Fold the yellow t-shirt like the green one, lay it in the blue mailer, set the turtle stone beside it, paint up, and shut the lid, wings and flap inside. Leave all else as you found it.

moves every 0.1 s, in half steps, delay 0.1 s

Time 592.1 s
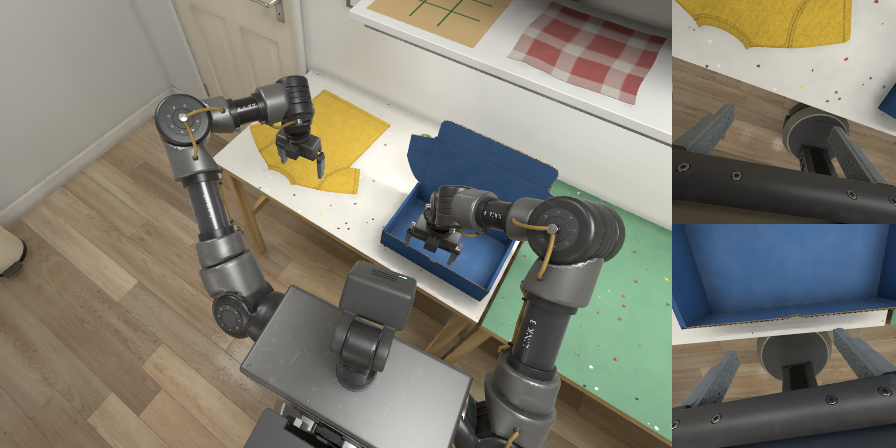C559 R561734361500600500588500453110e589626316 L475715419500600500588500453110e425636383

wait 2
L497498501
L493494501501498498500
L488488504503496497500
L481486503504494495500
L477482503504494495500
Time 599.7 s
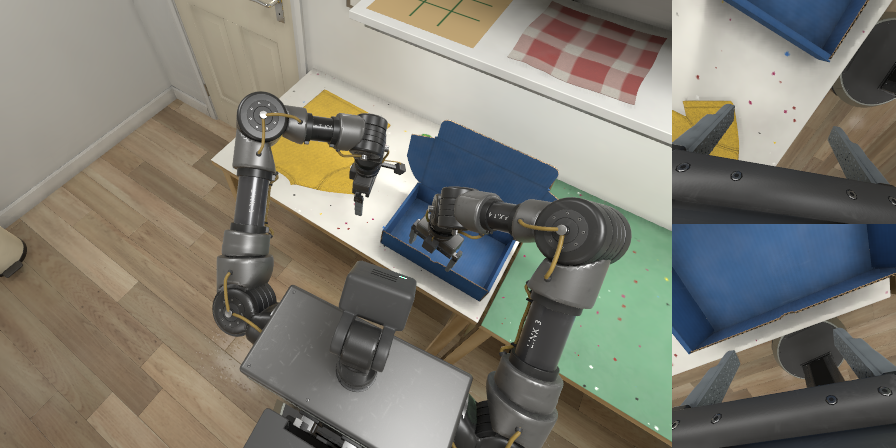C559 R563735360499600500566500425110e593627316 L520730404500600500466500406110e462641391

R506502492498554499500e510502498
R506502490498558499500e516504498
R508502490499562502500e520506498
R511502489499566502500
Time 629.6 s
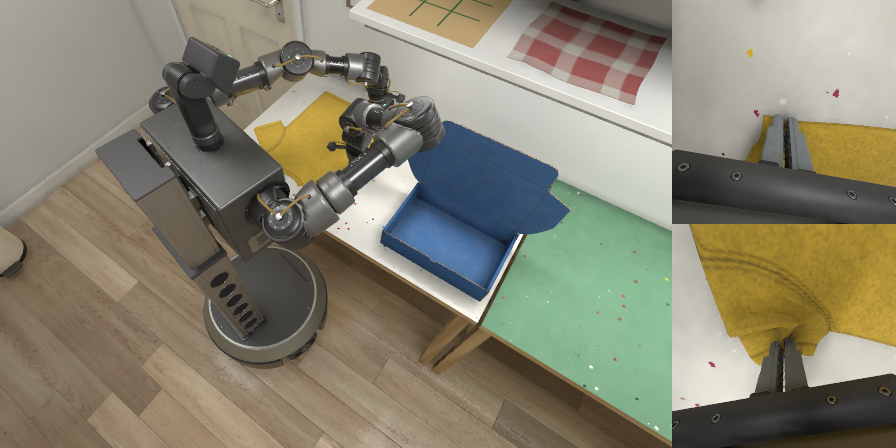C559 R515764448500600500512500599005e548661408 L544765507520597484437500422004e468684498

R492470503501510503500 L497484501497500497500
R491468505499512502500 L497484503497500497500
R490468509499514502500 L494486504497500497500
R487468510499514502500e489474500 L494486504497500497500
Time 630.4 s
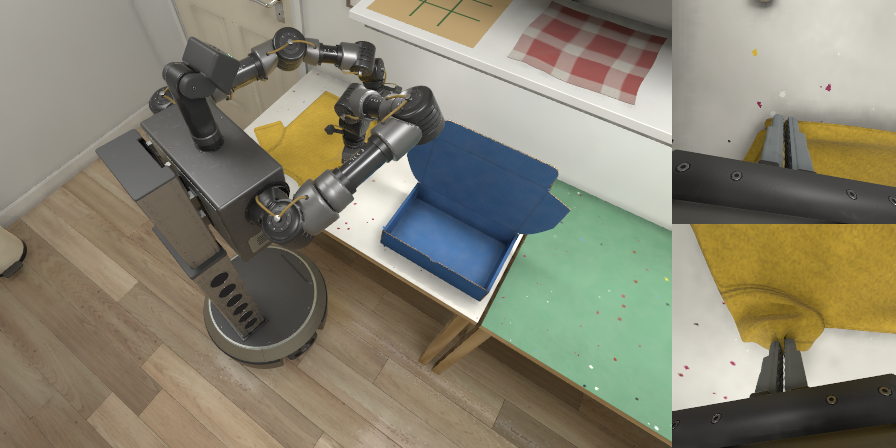C559 R511752451497600501530500596005e544652407 L541759509525595481437501422004e462678508

R474472522499518502500 L485484509495498496500
R471474523501518503500 L485486509495500496500
R468474524500518504500 L485488509496500494500
R465476527500518504500 L483488510498500495500
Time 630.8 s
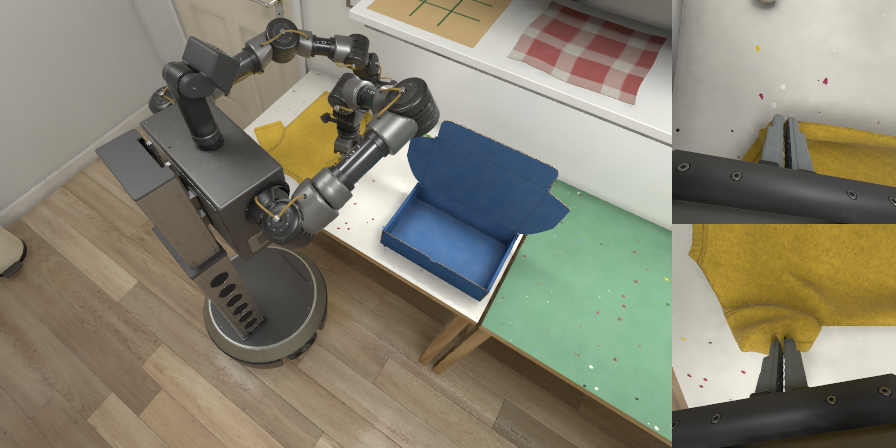C559 R505746456496600501542501591005e541649410 L539756510528593477438500422004e457676514

R464480529501518503500 L483488510495500496500
R464484530501520503500 L482490512495500496500
R462488530501520503500 L480492511495500496500
R462492530501520503500 L480494511496498494500
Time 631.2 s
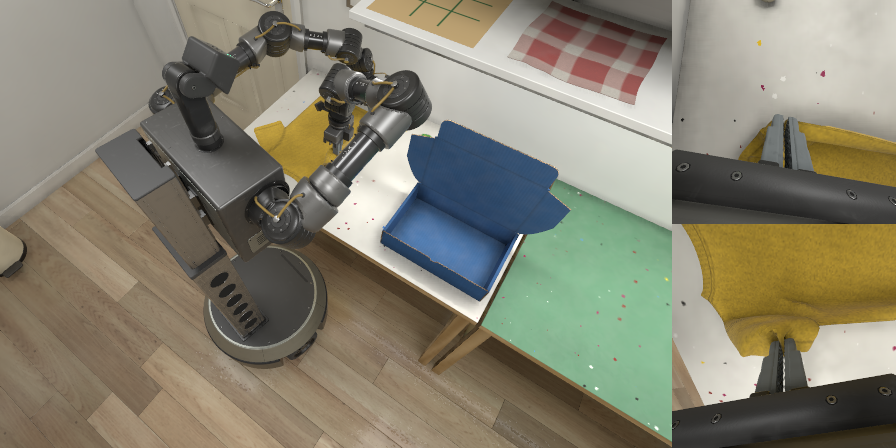C559 R498742461494600502554502584005e536649415 L535754513531592475438500421004e451675520

R461496531499518502500e471498529 L479496513496498494500
R461498531499518502500 L480498511496500494500
R462502530501520503500 L480498511495500496500
R463506528502520505500 L480500511495500496500
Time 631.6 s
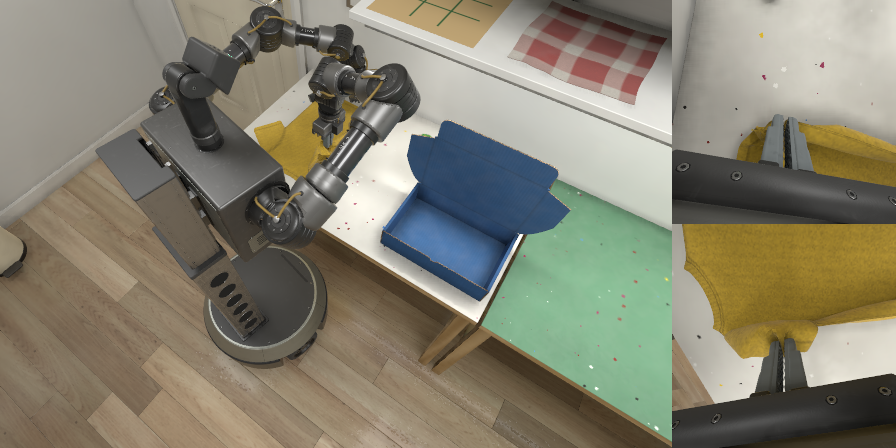C559 R490741468493600503565502576005e530649421 L531753515535589473439500421004e444676526

R464512529500518504500 L483504510495500496500e471500523
R466514529501518503500 L483506510496500494500
R466518525501518503500 L483506510
R469520522501520503500 L485506511497500497500
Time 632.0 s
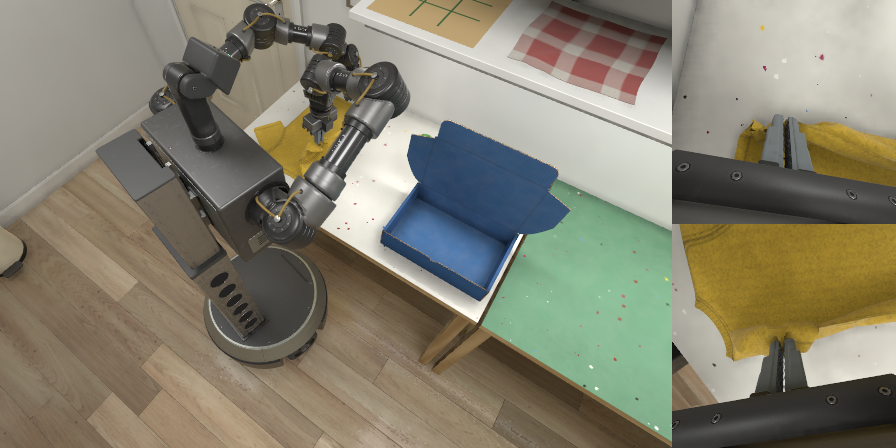C559 R481744474491599505576504565005e526653427 L526754518539587470439500421004e438676531

R474524522501518503500 L488508508495500496500
R476526520501518503500 L488512508496498494500
R478528517501516503500 L489514506496498494500
R480528516501516503500 L489512506
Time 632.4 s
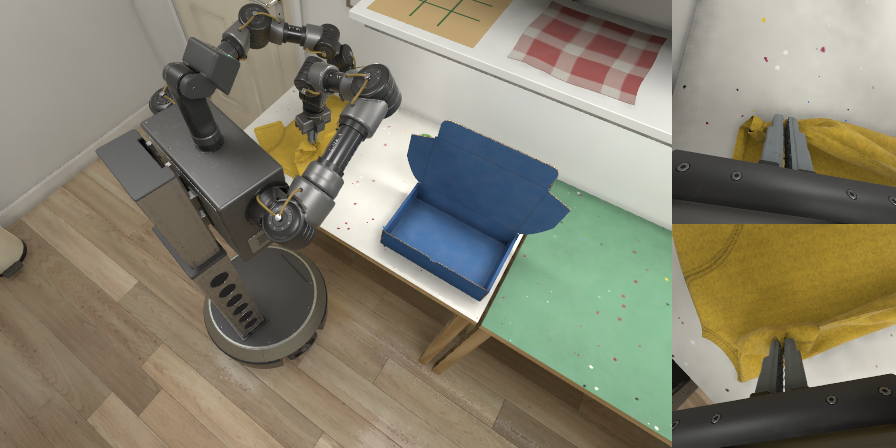C559 R477749478490599506583505556005e523659432 L524756519542585469439500420004e434679534

R485528511499516502500 L491510505497500497500
R487528510499516502500e489520515 L494512504497500497500
R490530509501514503500e493520512 L495514502495500496500
R491530507501514503500 L495514502497500497500
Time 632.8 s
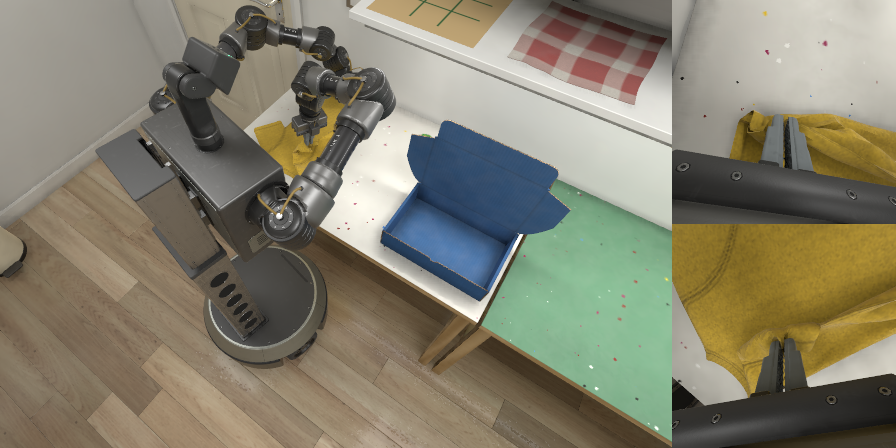C559 R474755481489599507589507546004e521664435 L523759520544583467440500420004e431682536

R494528504502512501500 L497512503499500497500
R495526502502508501500 L497512501499500497495
R497524501500504500500 L498512499
R497522501 L498510499
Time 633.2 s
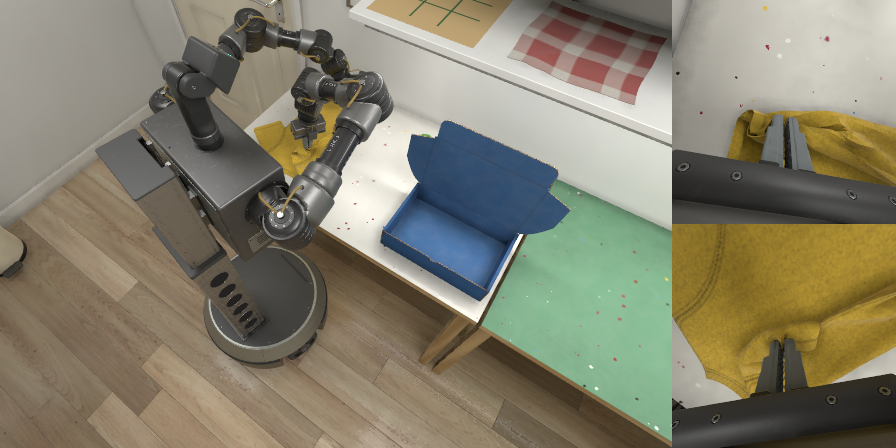C559 R472761481489599509592507540004e521668436 L522762521546582465440500420004e430684537

R499514502 L500506500
hold
hold
hold
